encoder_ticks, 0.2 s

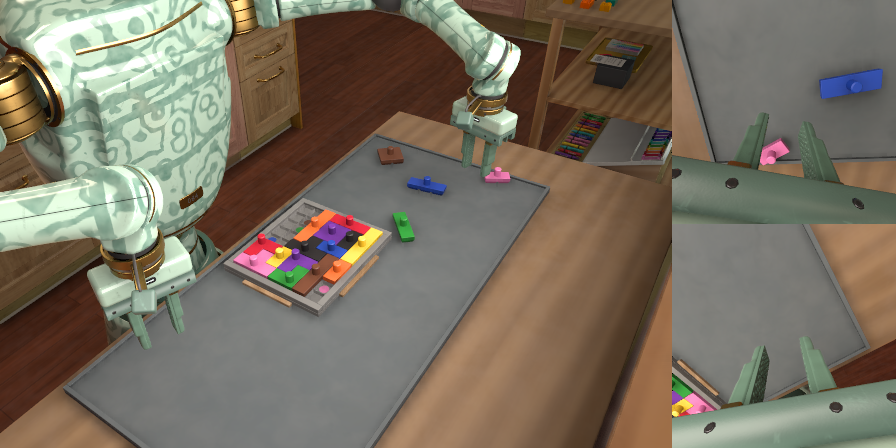R joints 107 67 -96 121 -122 106 41, 434 -302 917, 0 0 -100, -35 -94 0, 34. L joints 108 46 -108 76 126 -94 -48, 590 335 879, -1 -1 -100, -97 25 1, 33. Torso joints 248. Base. Camera 929 -578 1491, -47 63 -62, 82 57 -3
3266,2811,952,3426,655,3257,2513,34,3277,2570,821,2910,3487,979,1506,33,248,0,0,2048

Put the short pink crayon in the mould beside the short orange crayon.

3267,2811,952,3427,655,3257,2513,34,3245,2581,845,2810,3485,970,1404,33,248,0,0,2048
